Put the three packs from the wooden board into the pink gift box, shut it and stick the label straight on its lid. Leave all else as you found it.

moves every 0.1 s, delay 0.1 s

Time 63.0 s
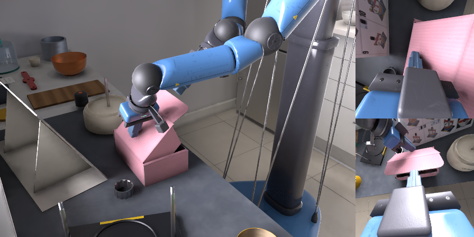C529 R496604478436566460447500585000e551582578 L465628459473588539583500556000e554560465

R498512498
R501514500
R501517500
R501518500
R500519499
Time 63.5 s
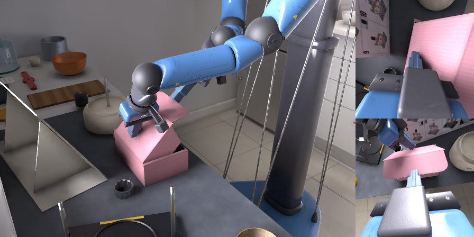C529 R496611477437567461447500585000e551582577 L465628459473588538583501556000e554560465

R498519498
R496518498
R494517497
R493516496
R492515495
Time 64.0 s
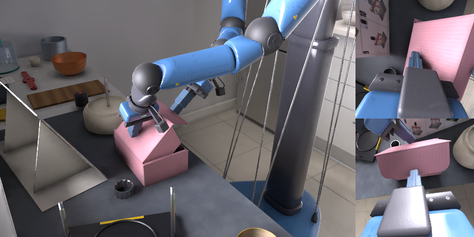C529 R495621476437567461447500585000e551582577 L465628459473588539583501556000e554560465

R490514494500500499500
R489512493501500498500
R489509494503500496500
R490507494503500495500
R492505495503500495500
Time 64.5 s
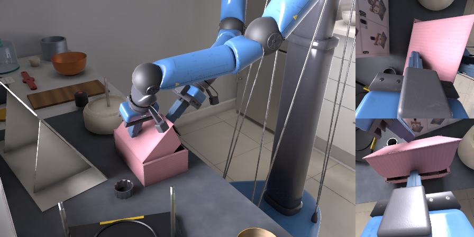C529 R490628473439570462447500585000e549582572 L465628459473588539583501556000e554560465

R495503497503500496500
hold
R499500499500500499500
hold
hold
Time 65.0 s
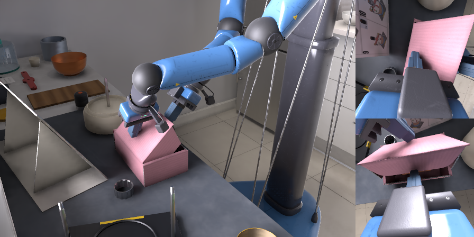C529 R488629472444575465447500585000e547581568 L465628459473588539583501556000e554560465

hold
R500503500501500499500 L501502500
R501506500502500497500 L502504501
R501507501502500497500 L503505501
R501508501502500497500 L504506502
R502508501502500497500 L504507502
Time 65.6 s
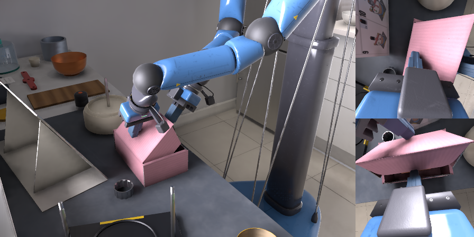C529 R488631472446577466447500585000e547581567 L466629459473588539583501556000e554560465

R502508500502500497500 L503507502
R501508500502500496500 L503507501
R500508500502500496500 L503507501
R500508500502500497500 L503508501
R501508501502500497500 L503508501
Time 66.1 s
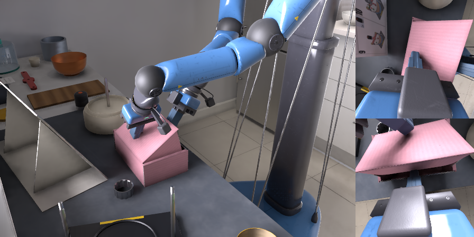C529 R489636473451582469447500585000e546581565 L467630460473588539583501556000e555561466

R507505505 L502508501500500499500
R513500510 L502508501
R515492513 L501507500
R516486515 L501508500
R513481515 L501508500
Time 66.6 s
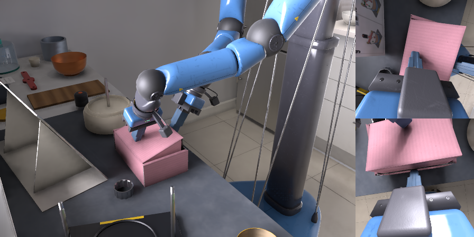C529 R494636477454584471447500585000e548582569 L468633461473588539583500556000e555561466

R508480514 L501508500
R503483511501500500500 L500508500
R501488508 L500507500
R499494503 L500507500
L500507500
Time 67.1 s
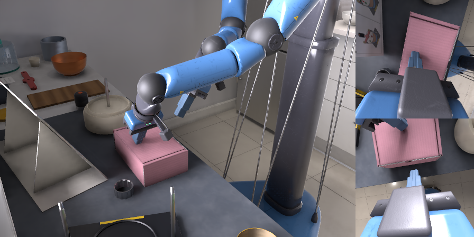C529 R499627484454584471447500585000e551582576 L468635461473588539583500556000e555561466

R499500500
hold
hold
R499501499
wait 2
R498501499
R497501498
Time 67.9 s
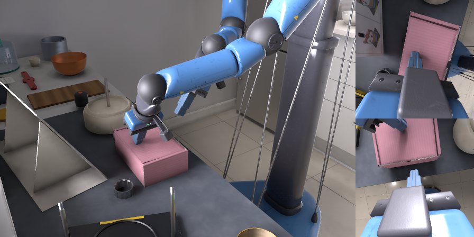C529 R499626484453584471447500585000e551582577 L468635461473588539583500556000e555560465

hold
hold
hold
R494499504501499500533 L500503500
R488497508502496501500 L501500499
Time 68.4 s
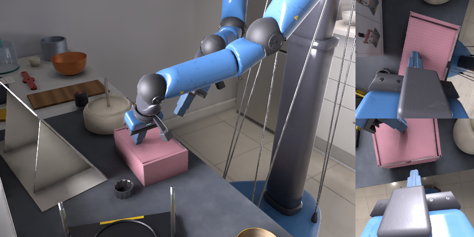C529 R498626484453584471447499585000e550582576 L468635461473588539583500556000e555560465

R481494515504492503500 L504494495
R475491521506489505500 L507486488500499500500
R469488527507484507500 L512480479500497500500
R464485532509480509500 L519480471500496500500
R462485534511477512500 L525481463500495500500
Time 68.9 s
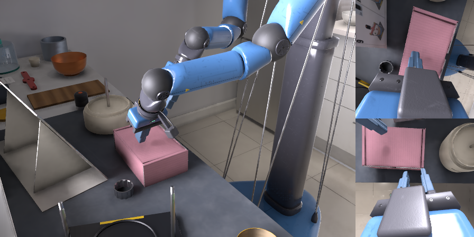C529 R484622495453583469430486570033e552582580 L472629454472588538581500559000e559564465

R461484533512475514500 L528482459500495500500
R463485532513475516500 L527485462500495499500
R464486531512476517500 L523487468500495499500
R465486530511477518500 L517490477
R467487530511477519500 L510493486500499500500
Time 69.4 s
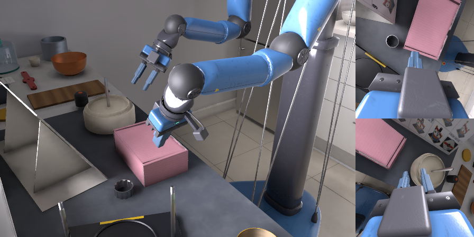C529 R463613512446576463416453526033e557582583 L486621434469588535575500566000e569568460

R467488529511478521500 L505496494
R467488528511480522500
R467489527511482522500
R467491525510483521500
R471493521508487518500
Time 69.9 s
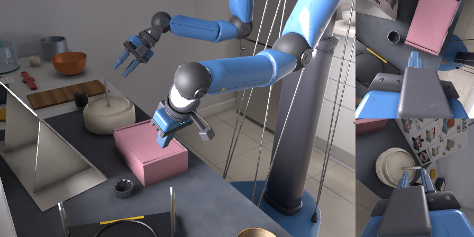C529 R445607528435560453439422484033e559582580 L488619432469588535575500566000e571568459

R476494517506490514500
R483496513504493510500
R488498509502496507500
R494499504
R499500501
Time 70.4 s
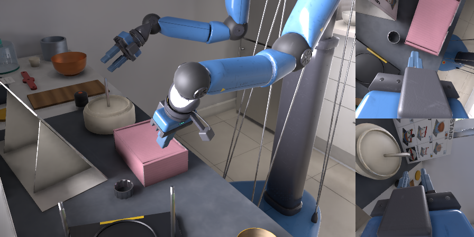C529 R434604535431550447460413470033e554582578 L488619432469588535575500566000e571568459

hold
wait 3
R502500500
hold
hold
hold
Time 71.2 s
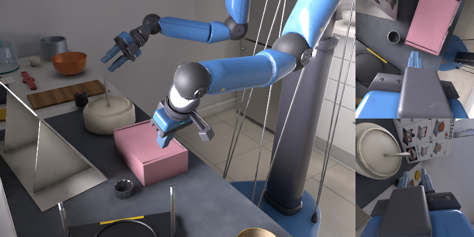C529 R434605535431550447460413470033e554582578 L488619432469588535575500566000e571568459

B501498500
B503492500
B506484500
R498501502 B510475500
B513467499
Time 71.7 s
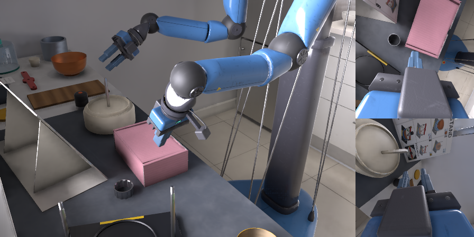C529 R431604538431550448460413470033e551582580 L485619434469588535575500566000e568568461

B515460499
B518454500
B520449500
B521444499
B523440499
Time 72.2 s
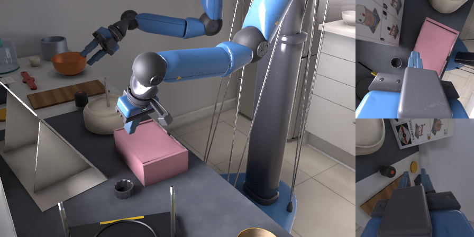C529 R409604554431550448460413470033e531582595 L462619451469588535575500566000e548568475

B524438500
B524437500
B524437499
B524438499
B523440499
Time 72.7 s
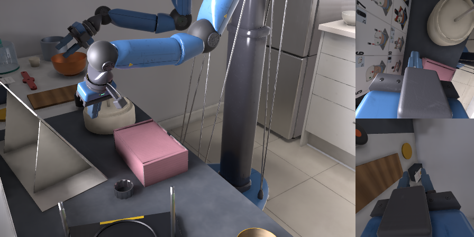C529 R378605577431550448460413471033e501582617 L432619473470589535575500566000e518568497

B522443500
B520448500
B518453499
B516459499
B513467500
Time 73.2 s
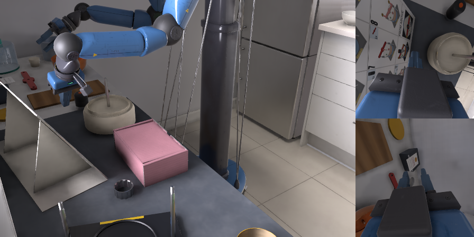C529 R353605596431550448460413471033e475582636 L406619492470589535575500566000e491568517

B510475500
B507482500
B504491500
hold
hold
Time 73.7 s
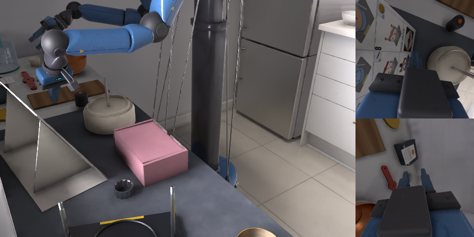C529 R344605603431550448460413471033e464582644 L397619499470589535575500566000e480568525

hold
hold
hold
hold
R496506498
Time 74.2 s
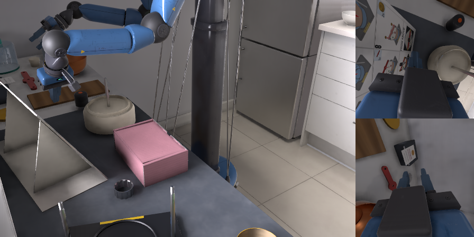C529 R345605602431550448460413471033e464582644 L398619498470588535575500566000e480568524

R493513495
R488523491
R483532489
R480536488
R480535489
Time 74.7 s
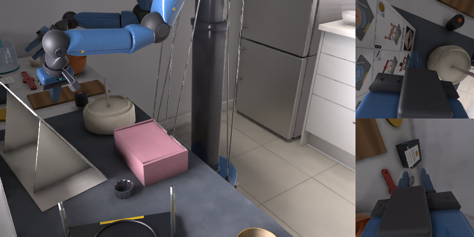C529 R338617598431550448460413471033e458582643 L398619498469588535575500566000e480568525

R485526491501500500500
R491516495
R496507498
hold
R501500500
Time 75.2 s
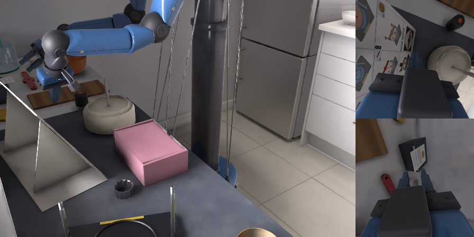C529 R332627594431550448460413470033e449581641 L398619498470588535575500566000e480568525

hold
hold
R497504498
R494508495500499500500
R490514491
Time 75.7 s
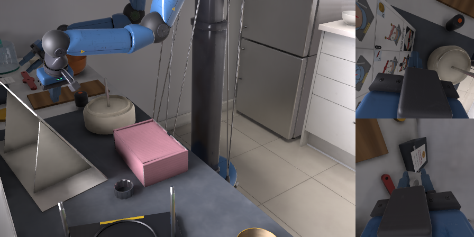C529 R331629594431550448460414470033e449581641 L398619498470588535575500566000e480568525

R486518488
R485516487
R484511488
R485506488
R487501489
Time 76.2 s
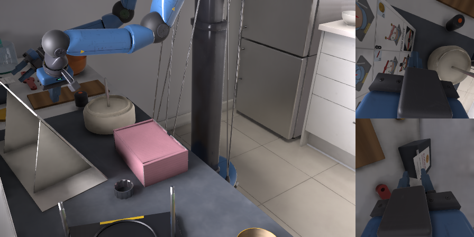C529 R323636587431550448460413470033e437579638 L397619498470588535575500566000e480568525

R489498492
R491496493
R494496495
R497497498
hold
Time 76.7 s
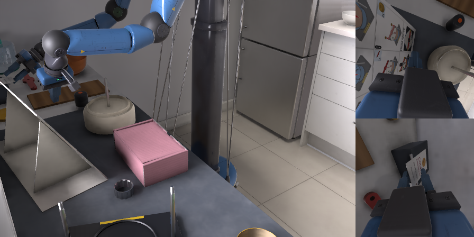C529 R318635583431550448460414470033e430576635 L398619498470588535575500566000e480568525

hold
R500499500
R500499500500499500467
hold
R500500500
hold
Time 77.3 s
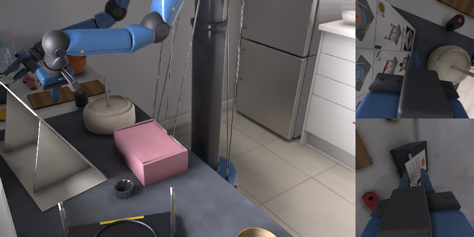C529 R318635583432550447460414469023e430576635 L398619498470588535575500566000e480568525

hold
hold
R501503501500500500500
hold
hold
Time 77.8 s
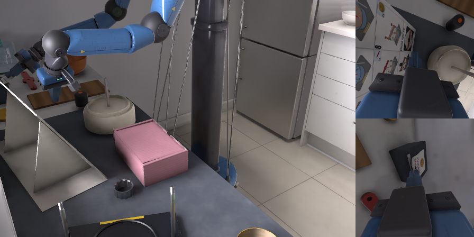C529 R318634583431549447461413470000e430576635 L398619498470588535575500566000e480568525

R502501501
R503498502
R504494502501500499500
R504489503501501499500
R506484504
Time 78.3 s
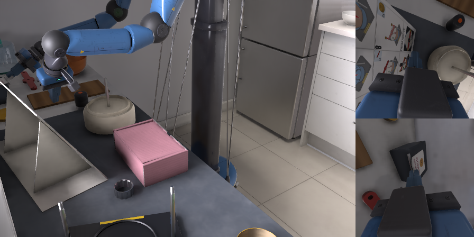C529 R318633583431550447460413470000e431576635 L397619498470588535575499566000e480568525

R508481505
R511479503
R514478500501500499500
R520478493
R525480485501501499500
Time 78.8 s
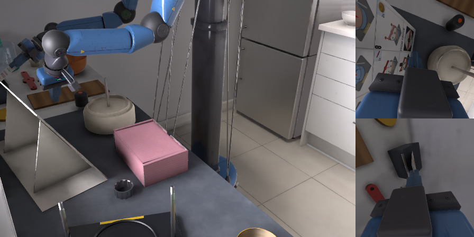C529 R324623585432552448459414469000e440579637 L398619498470588535575500566000e480568525

R531482476501501498500
R535484469502501498500
R539487464502502498500
R541488461501502498500
R542489461500502499500
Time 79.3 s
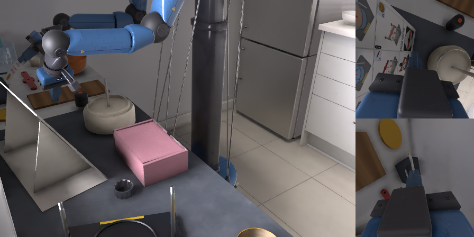C529 R342613571432555452455417467000e452581638 L398619498470588535575500566000e480568525

R542489461499502500500
R544489462498502502500
R545488463497502503500
R546489465497502504500
R546488466496502505500
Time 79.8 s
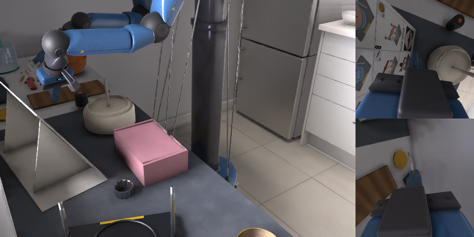C529 R366607550429553454455415471000e458582639 L398619498470588535575500566000e480568525

R545488468496502506500
R542489470496501506500
R536491475496501506500
R530493481497501505500
R522496487
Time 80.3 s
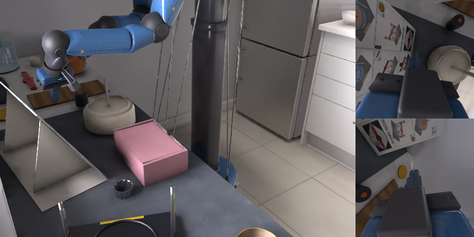C529 R390601534422542453464409478000e459582637 L398619498470588535575500566000e480568525

R513497492499500501500
R506498496
hold
hold
R500500500
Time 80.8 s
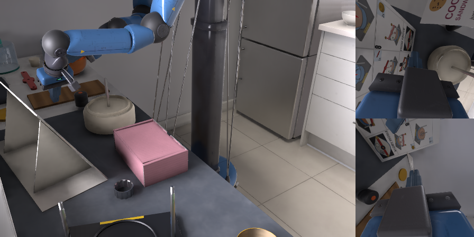C529 R397599530421539453467408480000e460582635 L398619498470588535575500566000e480568525

B499503500
B497507500
B495513500
B493518500
B491522500
